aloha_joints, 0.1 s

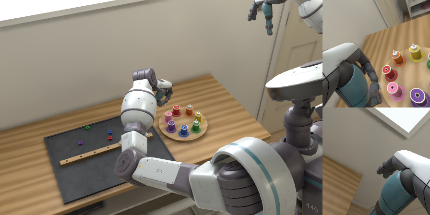R joints 103 63 -47 106 -112 99 -140, 695 -401 531, 0 0 -100, 99 -14 0, 119, tips 21 -14 152, 30 130 154, 6 130 155. L joints 76 19 -46 74 67 -70 -28, 846 -8 130, 1 -4 -100, -45 89 -4, 0, tips 24 -48 132, 28 -68 135, 9 -56 79. Torso joints 495. Camera -356 694 1272, 66 -38 -64, -49 -87 1
[1.319, 0.333, -0.800, 1.291, 1.163, -1.229, -0.496, 0.00, 0.024, -0.048, 0.132, 0.028, -0.068, 0.135, 0.009, -0.056, 0.079, 1.794, 1.101, -0.812, 1.851, -1.949, 1.734, -2.439, 1.00, 0.021, -0.014, 0.152, 0.030, 0.130, 0.154, 0.006, 0.130, 0.155, 0.495]

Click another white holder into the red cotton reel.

[1.341, 0.254, -0.830, 1.226, 1.135, -1.190, -0.498, 0.00, 0.025, -0.053, 0.130, 0.029, -0.062, 0.132, 0.009, -0.056, 0.079, 1.794, 1.101, -0.812, 1.851, -1.949, 1.733, -2.439, 1.00, 0.021, -0.014, 0.152, 0.030, 0.130, 0.154, 0.006, 0.130, 0.155, 0.494]
